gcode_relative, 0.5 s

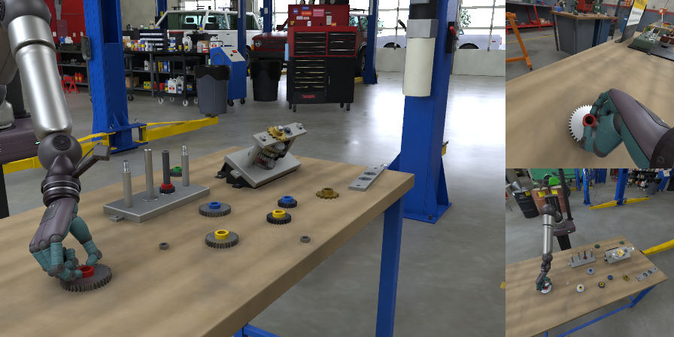R 729 -216 869, 46 15 -87, 31 -95 0, 12, tips 17 27 106, 18 64 108, 6 44 73, -10 40 65, -21 39 59. Base. Camera 1371 -670 1256, -54 80 -27, 83 56 0

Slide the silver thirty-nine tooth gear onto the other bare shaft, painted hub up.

G91 G1 X-4.9 Y10.2 Z23.0 A0.0 B0.0 C0.0 S0.0
M100 (thumb) 1.7 10.4 -4.4
M100 (index) 2.4 -8.7 -5.1
M100 (middle) 0.0 0.0 -3.7
M100 (ring) 0.1 -0.1 -3.9
M100 (little) 0.3 0.1 -3.3
